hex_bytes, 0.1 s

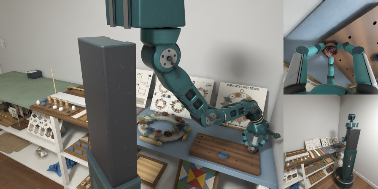R 577 629 827, 0 100 0, -100 0 3, 40, tips 0 -28 153, 24 14 153, -25 14 153. Base. Camera 1535, 0 38 93, 100 0 0

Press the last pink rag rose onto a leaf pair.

801801792800800800D6F8008147F67E57F57F08167F47F0800800800
